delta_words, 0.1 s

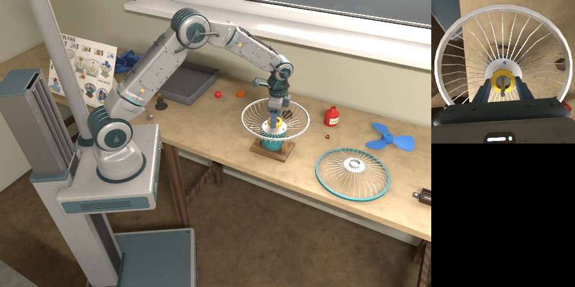R 187 838 1067, -1 100 0, 35 0 94, 53. Base. Camera 1753, -3 66 75, 100 5 0

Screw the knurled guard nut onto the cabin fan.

R down 5 close 10 B500500500
